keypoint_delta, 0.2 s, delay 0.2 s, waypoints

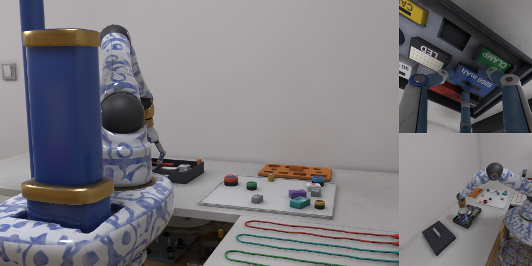R -191 362 1584, 7 99 8, -94 4 35, 54, tips 0 -35 147, 30 18 147, -31 18 147. Base. Camera 401, 0 15 99, 100 1 0

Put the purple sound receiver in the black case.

R502496498503501501493500505t500497500i503501500m498501500 B501500500
